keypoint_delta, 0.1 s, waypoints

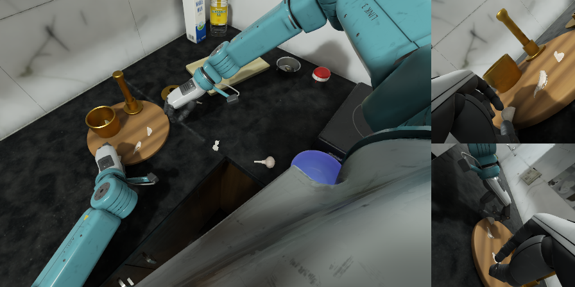R -116 496 411, -29 96 2, -88 -25 -41, 0, tips 15 36 124, 16 58 126, 6 44 74. L -299 566 300, -24 90 36, 51 44 -74, 10, tips 17 -29 106, 17 -66 108, 6 -43 74. Base. Head -37 57. Camera 584, 0 84 54, 100 0 0

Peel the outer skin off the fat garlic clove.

R500501502502501500495498496t500500500i500499499m500500500 L500511500502504494498501501t500501502i500504501m500500500 B500500500 E499500
